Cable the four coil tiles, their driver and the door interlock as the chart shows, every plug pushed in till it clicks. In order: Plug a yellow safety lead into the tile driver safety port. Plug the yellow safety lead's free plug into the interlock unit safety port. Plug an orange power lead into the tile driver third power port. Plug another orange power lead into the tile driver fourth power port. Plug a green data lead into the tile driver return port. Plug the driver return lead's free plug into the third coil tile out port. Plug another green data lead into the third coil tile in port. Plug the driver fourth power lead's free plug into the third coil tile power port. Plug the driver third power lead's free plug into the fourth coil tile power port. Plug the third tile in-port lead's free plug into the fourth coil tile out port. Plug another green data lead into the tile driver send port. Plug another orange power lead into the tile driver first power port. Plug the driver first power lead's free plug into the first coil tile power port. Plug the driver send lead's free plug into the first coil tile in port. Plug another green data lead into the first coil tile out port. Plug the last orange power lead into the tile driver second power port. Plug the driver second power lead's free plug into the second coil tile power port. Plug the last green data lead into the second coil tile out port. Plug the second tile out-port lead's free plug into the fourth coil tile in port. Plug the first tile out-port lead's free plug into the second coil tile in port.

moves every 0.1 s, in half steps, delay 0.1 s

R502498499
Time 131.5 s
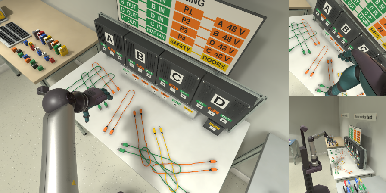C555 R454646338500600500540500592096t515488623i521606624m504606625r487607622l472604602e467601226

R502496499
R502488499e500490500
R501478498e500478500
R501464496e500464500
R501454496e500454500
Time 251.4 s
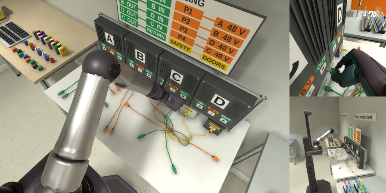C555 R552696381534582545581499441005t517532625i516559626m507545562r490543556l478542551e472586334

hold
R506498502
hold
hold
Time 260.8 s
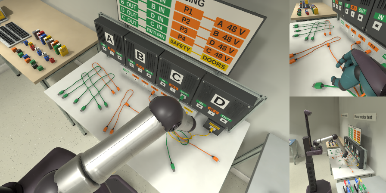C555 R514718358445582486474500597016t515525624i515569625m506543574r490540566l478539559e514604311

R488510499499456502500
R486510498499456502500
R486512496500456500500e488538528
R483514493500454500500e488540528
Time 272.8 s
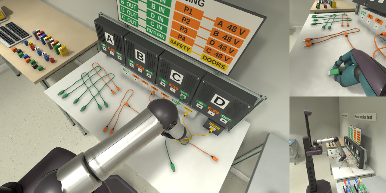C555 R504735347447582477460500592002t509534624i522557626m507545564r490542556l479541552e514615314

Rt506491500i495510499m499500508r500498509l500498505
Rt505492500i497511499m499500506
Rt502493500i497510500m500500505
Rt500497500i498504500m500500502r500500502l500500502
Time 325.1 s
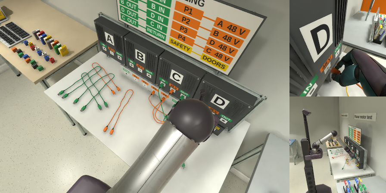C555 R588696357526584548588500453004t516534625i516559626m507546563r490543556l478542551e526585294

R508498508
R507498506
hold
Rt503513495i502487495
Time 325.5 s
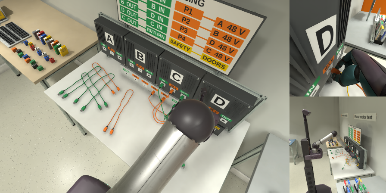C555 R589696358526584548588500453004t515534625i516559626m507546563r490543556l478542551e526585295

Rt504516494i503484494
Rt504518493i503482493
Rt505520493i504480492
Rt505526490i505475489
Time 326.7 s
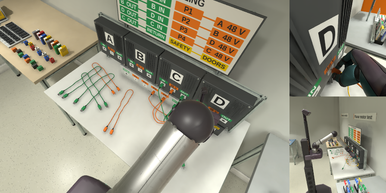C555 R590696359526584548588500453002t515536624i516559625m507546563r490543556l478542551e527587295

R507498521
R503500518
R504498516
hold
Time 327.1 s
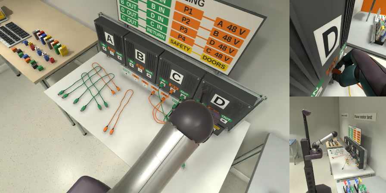C555 R590696360526584547588500452002t515536624i516559625m507546563r490543556l478542551e527588296

Rt504529486
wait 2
R501500504t502516495i503484494
R499500496t501500500i500499500
R499500496t501498500i500502500
R497498495t501496500i500504500
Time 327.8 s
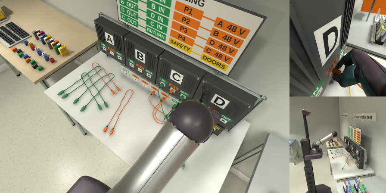C555 R590696360526584548588500453004t514534624i515561626m507546563r490543556l478542551e527587295

R494490490t501491500i500508499m500500502r500499502l500499501
R488480482t500491500i499509499m500498507r500498506l500499503
R477468469t500494500i499505500m500499504r500499504l500499503
R465460455t500498500i500501500m499499507r500497504l501498505
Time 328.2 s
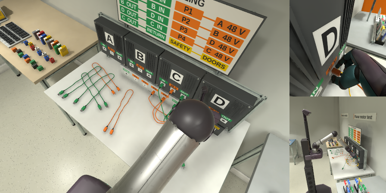C555 R590695359526584548588500453016t515526624i515569625m507544567r490541559l478541553e526584294

R451458445m499500502r500499505l500500503
R442464439500502500500m500500502l500500503
R443474443500508500500m500500502l500500502
R447484450500514500500r500500502l500500502
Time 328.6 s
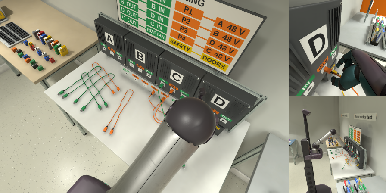C555 R582689350526584548588500453017t515525624i515569625m506544570r490540564l478540557e521575290

R455496459500522500500m500500502
R460506464500530500500m500500502l501500501
R467514470500538500500m500500502l501499501
R472520474500542500500
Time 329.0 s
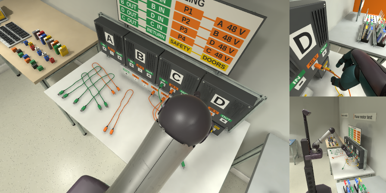C555 R576688344532584545582500442017t515525624i515569625m506543573r490540566l479540559e518573290

R477522479500544500500
R479524480500544500500
R481524480500542500500
R480522482500542500500
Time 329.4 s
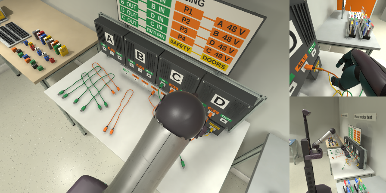C555 R572692340542583536566500425017t515525624i515569625m506543574r490540566l479539559e518578295

R480522482500540500500
R482522483500540500500
R482522483500542500500
R482524483500542500500
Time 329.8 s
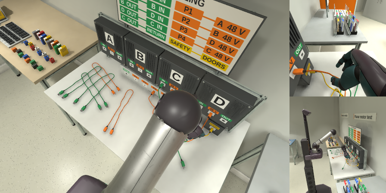C555 R570696337549583526547500412017t515525624i515569625m506543574r490540566l479539559e519583299

R482522483500542500500
R482524483500542500500
R482522483501540498500
R484522483501540498500
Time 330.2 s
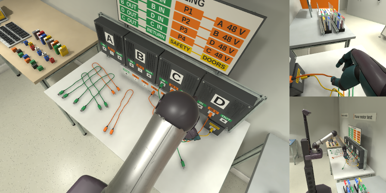C555 R567699334554583514526500403017t515525624i515569625m506543574r490540566l479539559e520588302

R484522483500540500500
R484522483500542500500
R484522483500542500500
R484522483500542500500
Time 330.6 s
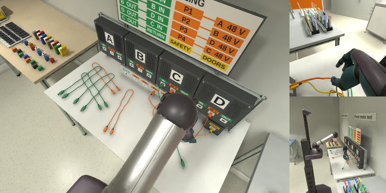C555 R564703332556583502504500400017t515525624i515569625m506543574r490540566l479539559e521595305

R484522483500542500500
R484524481500542500500
R484522481500540500500
R484522481500540500500
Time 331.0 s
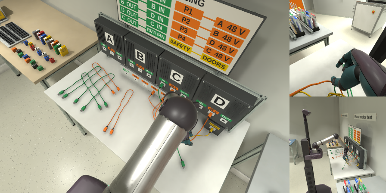C555 R562707329555583489481500402017t515525624i515569625m506543574r490540566l479539559e524601306

R486522484500540500500
R486522484500542500500
R486524484500542500500e511540505
R486522482500542500500e514538502
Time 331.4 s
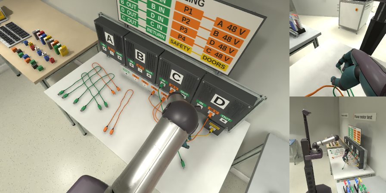C555 R559710326551583477459500409017t515525624i515569625m506543574r490540566l479539559e526607306

R486522482501540498500
R486522482501540498500
R486524482500540500500
R486522482500542500500
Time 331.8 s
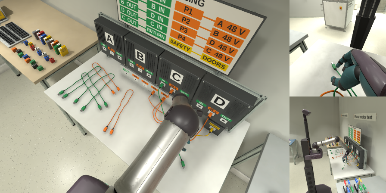C555 R557714323546582466440500420017t515525624i515569625m506543574r490540566l479539559e529612306

R486524482500542500500e529540483
R486522482500542500500e538540473
R485528479500544500500e549550464
R486530475500546500500e550550460
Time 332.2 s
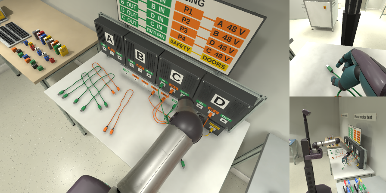C555 R554718320537582456423500436017t515525624i515569625m506543574r490540566l479539559e534618302

R491534473500542500500
R495536472500534500500e536544466
R501532475500522500500e527534470
R502528478e520530479
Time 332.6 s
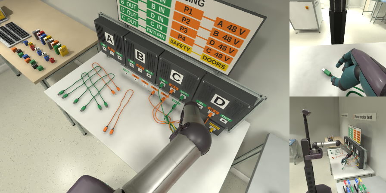C555 R553723316526582449411500454017t515525624i515569625m506543574r490540566l479539559e540624297

R502518486500506500500e511522489
Re506514491
hold
hold
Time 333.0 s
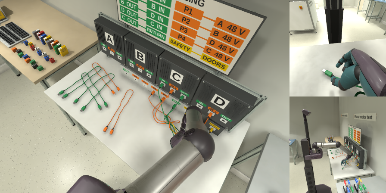C555 R553727314524582448410500457017t515525624i515569625m506543574r490540566l479539559e542627295

hold
hold
R504518485500498500500
R508536471
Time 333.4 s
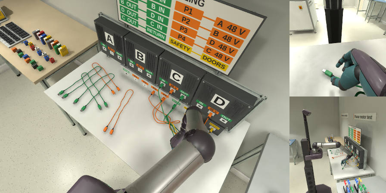C555 R553727314524582448410500457017t515525624i515569625m506543574r490540566l479539559e542627294

R512550462
R512550464
R509534474
R504518485
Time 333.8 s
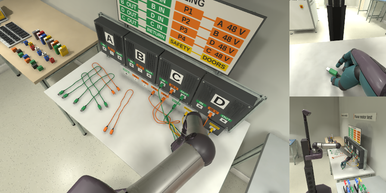C555 R555734308525582448410500457017t515525624i515569625m506543574r490540566l479539559e544632293

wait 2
R499500498
hold
Rt500504500i499497500
hold
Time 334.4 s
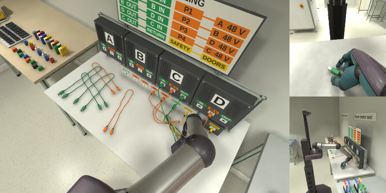C555 R555735308525582448410500457016t515525624i515569625m506543574r490540566l479539559e544632292

Ri500497500
Rt500503500i500496500
Rt500503500
Rt500503500i500496500
Rt500503500i501496500
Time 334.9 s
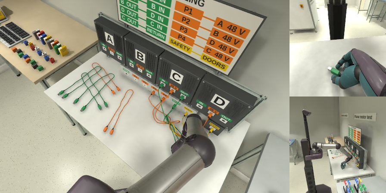C555 R555735308525582448410500457009t515530624i515564625m506543574r490540566l479539559e544632293

Rt500503500i501496500
Rt500503500i500496500
Rt500503500i500496500
Ri500497499
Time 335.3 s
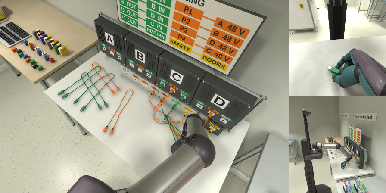C555 R555735308525582448410500457004t515533624i516561625m506544574r490540566l479539559e544632293

Rt501510497i502491497m500500498r500501498l500500498
Rt502517494i503484494m500500497r500500497
Rt502519493i503483493m500500497l501500497
Rt502519493i503482493m500500497r500500497
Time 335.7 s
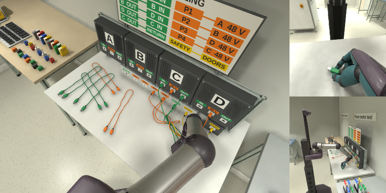C555 R555735308525582448410500457001t515535624i516559625m506544572r490540564l479539558e544632293

Rm500500497r500500497l501501497
Rm500500497r500500497
Ri502482493m500500497r500500497l500500498
Rm500500497r500500497l500500498
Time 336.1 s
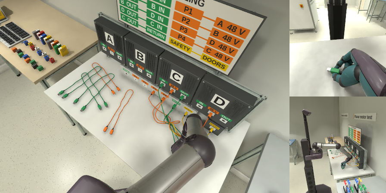C555 R555735308525582448410500457001t514535624i518559625m506544568r491540561l479540555e544632292

hold
Rm500500497r499501498l500501498
hold
hold
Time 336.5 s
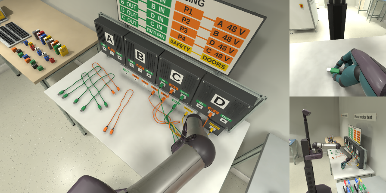C555 R555735308525582448410500457001t514535624i518559625m506544564r490541557l479541552e544632293

Rm500501498r500501499l500501499
hold
hold
Rr500501499
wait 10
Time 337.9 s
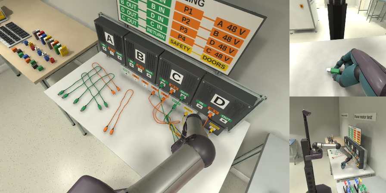C555 R555735308525582448410500457001t514536624i518559625m506545563r490542556l478542551e544632293

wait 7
R500476500t503521492i501479491r500501500
R502452501501498498500t504523491i502477490
R509424506503494497500
R515410514506490493500i505476490
